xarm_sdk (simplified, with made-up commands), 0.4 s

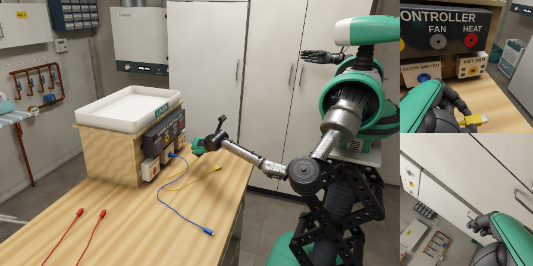R 311 -506 1282, 85 53 -2, 53 -85 -2, 96, tips 15 -12 123, 21 106 124, 4 106 125, -13 107 122, -28 104 102. L 533 258 950, 8 -66 -74, -99 -12 0, 3, tips 16 -34 123, 16 -61 125, 7 -44 63, -10 -42 56, -22 -42 51. Base. Camera 12 1206 1540, 46 -78 -43, -86 -51 1
right.set_servo_cartesian([311.0, -505.6, 1282.5, -133.9, -88.6, -13.9])
right.set_gripper_position(850)
right.move_thumb(14.9, -12.0, 123.1)
right.move_index(21.1, 105.7, 124.2)
right.move_middle(3.9, 106.3, 125.3)
right.move_ring(-12.5, 106.7, 121.6)
right.move_little(-28.1, 104.4, 102.2)
left.set_servo_cartesian([533.3, 258.5, 950.4, -179.8, -41.9, -83.2])
left.set_gripper_position(28)
left.move_thumb(15.5, -34.5, 123.3)
left.move_index(15.6, -60.7, 124.6)
left.move_middle(6.9, -44.5, 63.0)
left.move_ring(-9.9, -42.2, 56.2)
left.move_little(-21.7, -41.5, 50.7)
base.move(0.0, 0.0, 0.0)

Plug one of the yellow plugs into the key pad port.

right.set_servo_cartesian([311.5, -505.8, 1282.3, -133.6, -88.5, -14.3])
left.set_servo_cartesian([541.3, 238.0, 959.2, -179.8, -42.2, -59.7])
left.set_gripper_position(3)
left.move_thumb(16.5, -48.6, 118.3)
left.move_index(17.6, -46.7, 119.6)
left.move_middle(6.9, -44.5, 62.9)
left.move_ring(-9.9, -43.2, 56.2)
left.move_little(-21.3, -41.5, 50.6)
